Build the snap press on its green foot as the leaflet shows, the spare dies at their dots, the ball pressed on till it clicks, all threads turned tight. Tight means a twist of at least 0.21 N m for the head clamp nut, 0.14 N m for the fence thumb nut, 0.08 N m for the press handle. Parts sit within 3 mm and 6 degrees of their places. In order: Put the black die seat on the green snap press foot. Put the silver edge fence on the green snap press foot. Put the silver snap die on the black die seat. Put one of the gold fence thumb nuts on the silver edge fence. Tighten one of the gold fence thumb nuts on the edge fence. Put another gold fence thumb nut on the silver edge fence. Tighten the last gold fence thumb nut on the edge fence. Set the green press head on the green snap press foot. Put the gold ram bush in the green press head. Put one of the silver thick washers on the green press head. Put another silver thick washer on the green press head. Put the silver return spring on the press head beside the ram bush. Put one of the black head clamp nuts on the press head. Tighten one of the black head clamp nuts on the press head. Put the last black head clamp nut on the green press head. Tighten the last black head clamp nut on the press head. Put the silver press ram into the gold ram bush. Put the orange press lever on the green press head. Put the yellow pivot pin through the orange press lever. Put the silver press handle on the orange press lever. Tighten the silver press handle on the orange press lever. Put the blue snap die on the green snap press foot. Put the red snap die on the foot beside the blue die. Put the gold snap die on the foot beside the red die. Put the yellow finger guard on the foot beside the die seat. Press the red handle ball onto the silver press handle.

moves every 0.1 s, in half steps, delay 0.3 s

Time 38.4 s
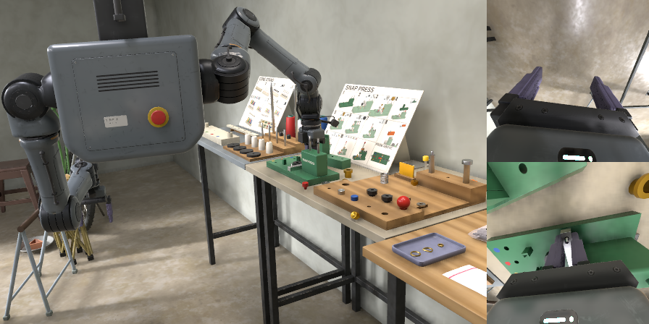C516 R555612630500600500541500409027e501490623 L357653629500600500402500481094e368608540

R504462500
R515456500499502502500
R530446487499508502514
R546436461499514502500
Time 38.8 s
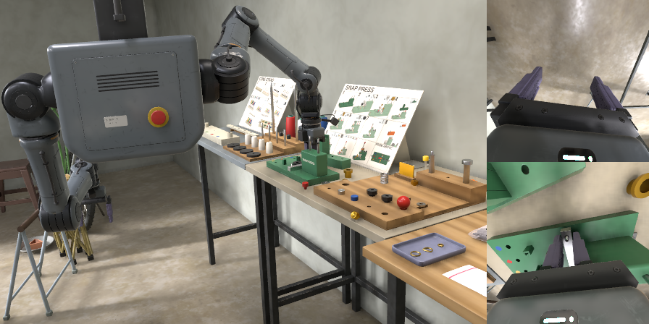C516 R556608630500600500541500409022e500487622 L357653629500600500402500481094e368608540

R549438430501518503500
R539450401502520505500
R524468386501522507500
R512486380500524509500e549478469
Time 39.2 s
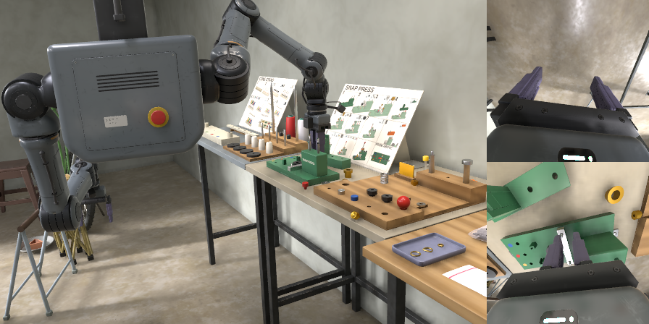C516 R563595624499600500534500406024e505479617 L357653630500600500402500481094e368608540

R502504378500522509500e555488474
R495522378499522506500e561504481
R490534380498522505500e566518484
R487542382497520507500e576528481
